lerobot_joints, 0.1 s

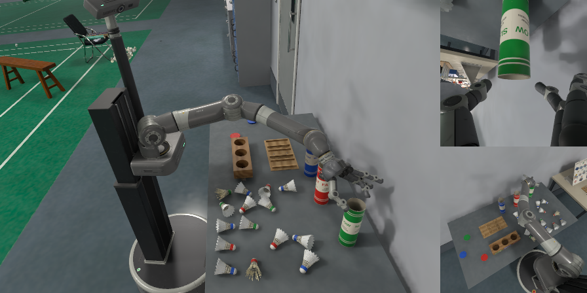R joints -25 82 -73 60 -133 -33 143, 918 -229 251, 52 -66 -55, 79 61 2, 91, tips 0 -58 176, 30 119 162, 0 56 178, -30 124 157. Torso joints 777. Base. Camera 580 -1069 1133, -16 79 -59, 99 12 -9
{"j1.pos": -24.9, "j2.pos": 82.0, "j3.pos": -72.7, "j4.pos": 59.7, "j5.pos": -132.8, "j6.pos": -33.3, "j7.pos": 143.0, "grip.pos": 60, "thumb_x.pos": 0.0, "thumb_y.pos": -58.1, "thumb_z.pos": 176.0, "index_x.pos": 30.3, "index_y.pos": 119.5, "index_z.pos": 161.6, "middle_x.pos": 0.0, "middle_y.pos": 55.8, "middle_z.pos": 178.3, "ring_x.pos": -30.3, "ring_y.pos": 124.1, "ring_z.pos": 157.3, "t1.pos": 776.5, "forward.pos": 0.0, "left.pos": 0.0, "turn_left.pos": 0.0}

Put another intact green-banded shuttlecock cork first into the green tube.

{"j1.pos": -24.8, "j2.pos": 80.9, "j3.pos": -72.1, "j4.pos": 60.3, "j5.pos": -132.6, "j6.pos": -33.3, "j7.pos": 141.7, "grip.pos": 60, "thumb_x.pos": 0.0, "thumb_y.pos": -59.2, "thumb_z.pos": 176.0, "index_x.pos": 30.3, "index_y.pos": 123.6, "index_z.pos": 158.0, "middle_x.pos": 0.0, "middle_y.pos": 56.3, "middle_z.pos": 178.3, "ring_x.pos": -30.3, "ring_y.pos": 124.0, "ring_z.pos": 157.5, "t1.pos": 776.8, "forward.pos": 0.2, "left.pos": 0.0, "turn_left.pos": 0.0}
